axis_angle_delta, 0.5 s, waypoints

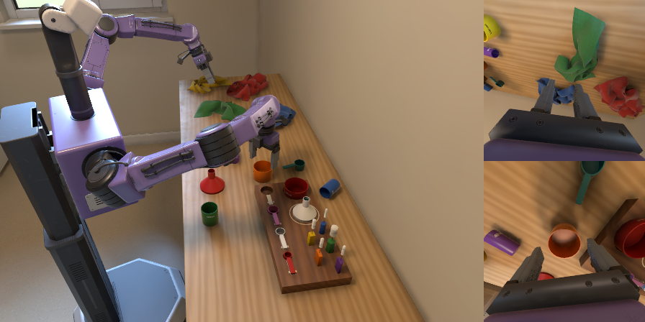R 578 -135 83, 0 0 -100, 38 -92 0, 85. L 594 374 178, 30 -30 -91, 45 88 -15, 37. Base. Camera 69 -991 844, 35 71 -61, 90 -45 0

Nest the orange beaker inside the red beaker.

right position: 0.1 0.0 -2.8; rotation: 0.54 -0.30 0.79 0.1
left position: 0.0 0.0 -0.1
base: 0.0 0.0 0.1
